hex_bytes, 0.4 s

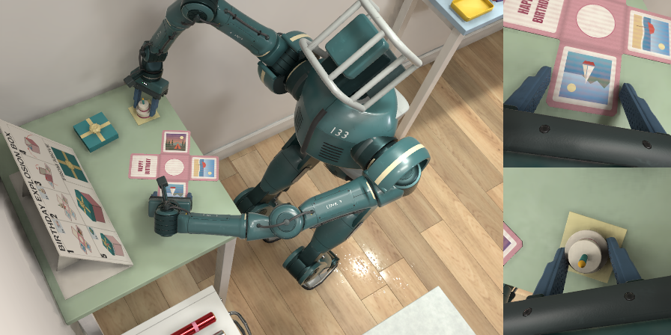R -203 1462 1049, -17 94 -30, -88 -1 48, 48. L -97 1469 748, 0 71 71, 100 0 0, 86. Base. Camera 2285, 8 86 50, 100 -9 0

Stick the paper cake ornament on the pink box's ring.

81874766E8C78085D29DE7578BF7138BE80975D3F6800800800
